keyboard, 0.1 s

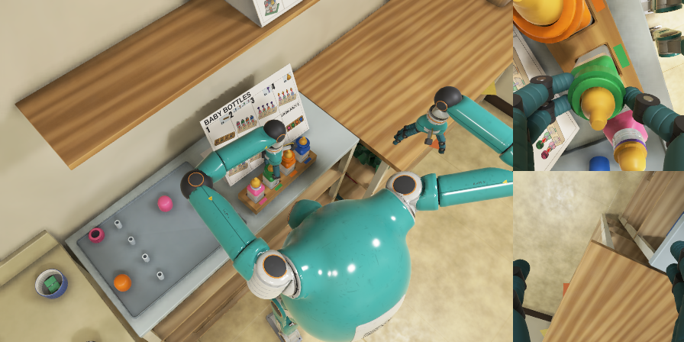R 554 1172 771, 0 100 0, -95 0 30, 126, tips 0 -75 146, 12 74 147, -12 74 147. L 77 1324 760, 2 100 -1, 26 -1 -97, 43, tips 0 31 145, 12 -30 146, -12 -30 147. Base. Camera 1453, 1 87 49, 100 -2 0

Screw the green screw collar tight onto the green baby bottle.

L> x15 thumb 0 17 7 index 0 -14 4 middle 0 -15 5
